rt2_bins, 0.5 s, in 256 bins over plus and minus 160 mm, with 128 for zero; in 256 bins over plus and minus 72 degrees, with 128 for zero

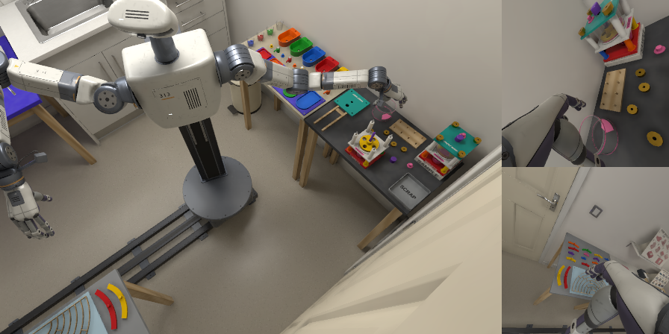R 390 -487 405, 0 0 -100, 100 0 0, 96, tips 15 -12 123, 21 106 124, 4 106 125, -13 107 122, -28 104 102. L 188 872 125, -19 9 -98, -38 -92 -1, 96, tips 15 12 123, 23 -105 124, 6 -106 126, -10 -40 66, -21 -39 59. Base. Camera 891 60 1276, -46 9 -88, 30 95 -6

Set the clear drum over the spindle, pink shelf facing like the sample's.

0 128 128 128 128 128 128 0 128 128 128 128 128 128 128 128 128 128 128 128 128 128 128 108 146 112 123 122 140 0 128 128 128 128 128 128 128 128 128 128 128 128 128 128 128 128 128 128
